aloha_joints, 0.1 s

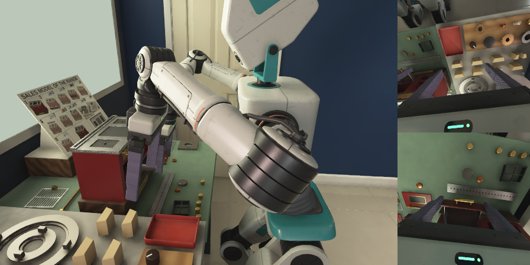R joints 113 22 -111 110 -81 71 84, 419 -57 101, 14 0 -99, 0 100 0, 121. L joints 149 71 -116 121 -68 99 -132, 364 320 269, 20 0 -98, 0 100 0, 128. Torso joints 267. Base. Camera 173 818 592, 11 -92 -38, -99 -12 -1
[2.600, 1.240, -2.029, 2.111, -1.178, 1.726, -2.301, 1.00, 1.978, 0.384, -1.933, 1.925, -1.416, 1.245, 1.470, 0.95, 0.267, 0.000, 0.000, 0.000]

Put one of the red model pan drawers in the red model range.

[2.600, 1.241, -2.029, 2.111, -1.178, 1.727, -2.301, 1.00, 1.978, 0.373, -1.946, 1.867, -1.405, 1.237, 1.420, 0.87, 0.267, 0.000, 0.000, 0.000]
